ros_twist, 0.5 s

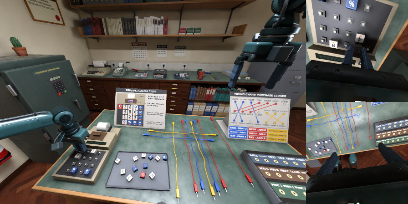R 461 -296 1197, 0 0 -100, 0 -100 0, 110. L 412 382 864, 1 0 -100, 4 100 0, 19. Base. Camera 118 5 1319, 86 6 -51, 7 -100 0

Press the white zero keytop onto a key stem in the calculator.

right_twist: {linear: {x: 0.000, y: 0.000, z: 0.000}, angular: {x: 0.00, y: 0.00, z: 0.00}}
right_gripper: {position: 0.110}
left_twist: {linear: {x: 0.000, y: 0.000, z: 0.011}, angular: {x: 0.00, y: 0.01, z: 0.00}}
left_gripper: {position: 0.034}
cmd_vel: {linear: {x: 0.000, y: 0.000}, angular: {z: 0.000}}
